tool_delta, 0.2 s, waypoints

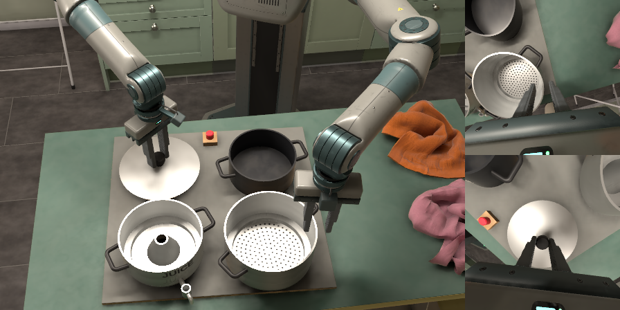R -183 1096 876, 1 100 0, -67 0 -74, 33. L 193 1018 627, 0 100 0, 100 0 -5, 36. Base. Camera 2016, 1 78 63, 100 -1 0

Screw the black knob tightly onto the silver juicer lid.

R500500502500500566490 L500500500 B500500500
